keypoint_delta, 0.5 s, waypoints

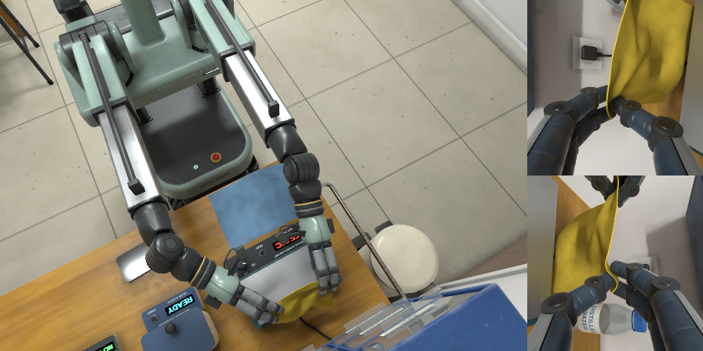R 14 775 27, 85 32 -42, 18 -92 -33, 0, tips 0 -7 146, 12 3 148, -12 1 147. L 121 777 78, 20 36 -91, -18 93 33, 0, tips 0 4 146, 12 -8 148, -12 -5 147. Camera 1720, -1 92 38, 100 1 0

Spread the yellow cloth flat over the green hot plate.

R483516532476560542482568531t500513494i500489495m500490495 L483514532476569546481577535t500486493i500512495m500510496
